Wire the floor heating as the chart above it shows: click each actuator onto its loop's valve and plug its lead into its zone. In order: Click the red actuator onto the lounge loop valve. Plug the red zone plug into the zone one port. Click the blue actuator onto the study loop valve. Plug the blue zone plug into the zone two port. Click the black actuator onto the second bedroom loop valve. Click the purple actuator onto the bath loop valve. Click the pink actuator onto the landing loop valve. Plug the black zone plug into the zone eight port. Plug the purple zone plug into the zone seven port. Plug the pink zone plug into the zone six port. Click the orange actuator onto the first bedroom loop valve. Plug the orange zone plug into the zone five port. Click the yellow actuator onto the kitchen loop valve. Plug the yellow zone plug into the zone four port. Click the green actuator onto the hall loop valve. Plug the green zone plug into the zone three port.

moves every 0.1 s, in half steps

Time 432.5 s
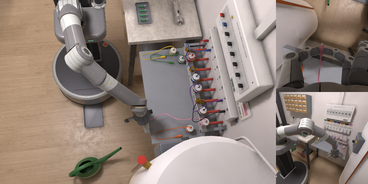C571 R537903331519597485471520594009t500482657i530615665m500514659r470615665e455778378

R498436507502496503500i500492506r500492506
R511424511501482512500i500492505m500489495r500492505
R524420517502468522500t500506498i500492505r500492505
R534420524499458531500r500493504
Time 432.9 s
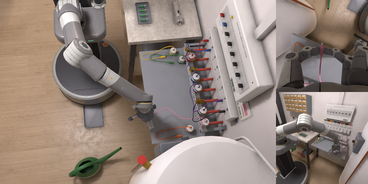C571 R540886334510599488454515587008t500482657i530606671m500514660r470606671e454771381

R539426527497452535500i500494503m500489494r500493504
R541430526494448535500
R540436525490446533500i500495502r500495502
R540442525489446531500i500495502r500496502
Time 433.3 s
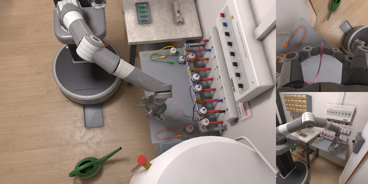C571 R547872339492598484424504565008t500483657i530600674m500514660r470600674e468770387

R540448525488446527500i500495502r500496501
R539452523487446526500i500496502r500496501
R536454523485444522500
R536458523483444521500
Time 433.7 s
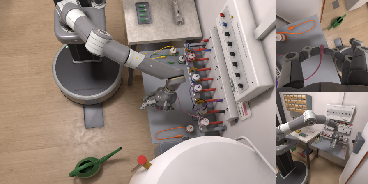C571 R557860344483593467403490523008t500483657i530595676m500514660r470594676e477768393

R533460520482444519500
R535462518480444516500e502480516
R536464520480442513500e493478511
R535464518480442510500e487474510
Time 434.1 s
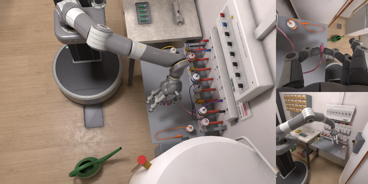C571 R565851348491584447404478481008t500483657i530595676m500514660r470594676e478763397

R533466520480444510500e481474508
R535466518479444509500e477478503
R536468517479442506500e470480498
R539470517481442505500e467482493
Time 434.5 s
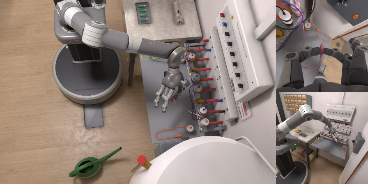C571 R573845351509576436420467450008t500483657i530595676m500514660r470594676e473758398

R539470517480442503500m500488493e464486490
R542472518480440503500e460492485
R545474515481440502500e461498480
R550476514482442499500e463504476
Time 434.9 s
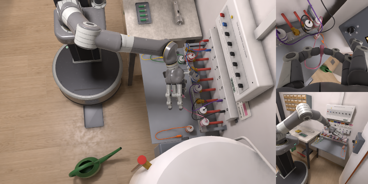C571 R585837355540566436455453424008t500482657i530595676m500514660r470594676e466756395

R552478515482442499500e465514472
R560482514482440499500e471526469
R567484514480442498500e481534469
R573490511483450495500e498540471
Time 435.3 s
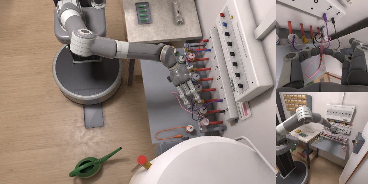C571 R599833359565557450490441420008t500482657i530595676m500514660r470594676e461761389

R574496510486458496500e513542477
R572504507489468496500e525542483
R567508504493478495500e533540490
R560510501495484497500e538538496
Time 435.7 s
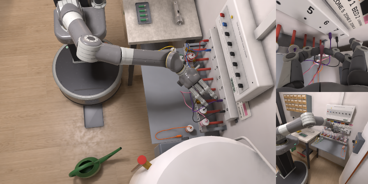C571 R615834361576552461507435425008t500482657i530595676m500514660r470594676e466769386

R555510502496490498500e540534502
R550510502498494497500
R540510502
R522506498
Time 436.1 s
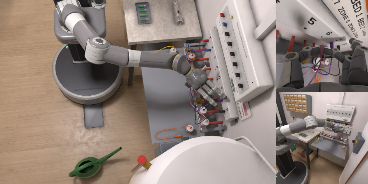C571 R625836362578551464509433426008t500482657i530595676m500514660r470594676e475775387

R506502498500500500500
hold
hold
hold
R507502502t500507497i500502499m500484490r500502500
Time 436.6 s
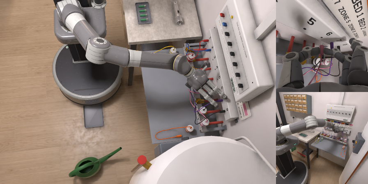C571 R625836362578551464510433426008t500482657i530595676m500514660r470594676e476776387

R514502504t500513494i500504498m500476483r500504499
R517502505t500517490i500503499m500470477r500503499
R514500502i500501500r500499500
R508500501t500518490i500498501m500469476
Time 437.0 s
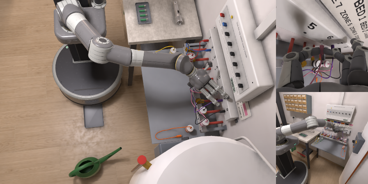C571 R629836362578551464510433426007t500483657i530598675m500513660r470597675e479777389

Rr500498501
hold
hold
hold
hold
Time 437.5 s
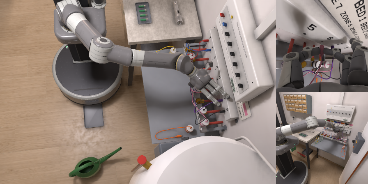C571 R629837362578551464510433426007t500483657i530596676m500513660r470595676e479777389

R503498500
R506496501500502503500
R510498503
R511498501500502503500
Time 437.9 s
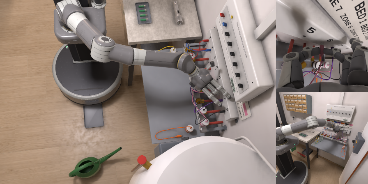C571 R631836363577552463510433426007t500483657i530596676m500513660r470595676e481777390

R507500499
hold
hold
hold
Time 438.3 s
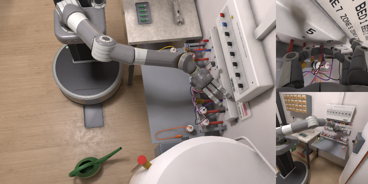C571 R631836363576553463510433426007t500483657i530596676m500513660r470595676e482777391

hold
R507500502
R514500504
R519500505
R521500507
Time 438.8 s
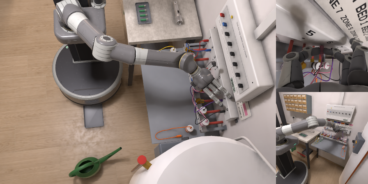C571 R632836363576553462510433426007t500483657i530596676m500513659r470595676e483778391

R519500505
hold
Rt500519488i500499500m500470479r500499500
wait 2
R507500502
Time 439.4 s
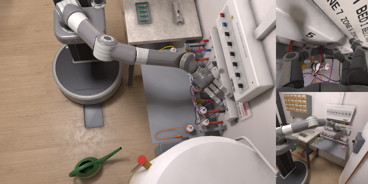C571 R633836363576552462510433426007t500483657i530594676m500513659r470594676e484778392

R503500500e496506495
R497500500
R493500498
hold
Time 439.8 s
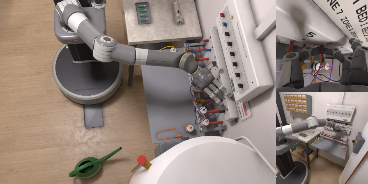C571 R633836363577552463510433426007t500484657i530595676m500514660r470594676e483778391

hold
R495500497
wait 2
R498500497t500510494m500483490
R500500500t500500499m500499500
R501500502t500498500m500501500
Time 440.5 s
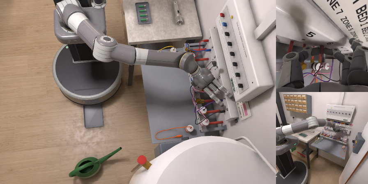C571 R633836363576552462510433426009t500482657i530595676m500514661r470594676e483778391

Rt500497500m500503500
Rt500497500m500503500
R497498500t500492500i500509496m500508500r500509496
R485490507t500492501i500519490m500508500r500516491
R467478516t500495501i500520488r500517491
